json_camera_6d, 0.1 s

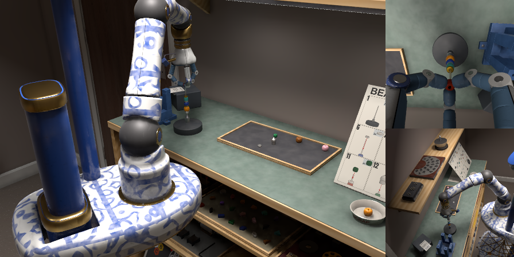R -27 -154 1578, 5 91 41, -26 -39 88, 8, tips 0 -12 131, 11 6 132, -10 5 131. Base. Camera 694, -5 -91 -42
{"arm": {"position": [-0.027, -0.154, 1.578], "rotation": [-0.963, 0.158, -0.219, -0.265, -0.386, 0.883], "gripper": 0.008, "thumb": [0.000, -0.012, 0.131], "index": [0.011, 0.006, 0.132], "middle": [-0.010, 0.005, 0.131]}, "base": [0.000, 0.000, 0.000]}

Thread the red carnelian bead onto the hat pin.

{"arm": {"position": [-0.027, -0.151, 1.580], "rotation": [-0.963, 0.158, -0.219, -0.265, -0.387, 0.883], "gripper": 0.000, "thumb": [0.000, -0.007, 0.127], "index": [0.001, 0.001, 0.124], "middle": [-0.001, 0.001, 0.125]}, "base": [0.000, 0.000, 0.000]}
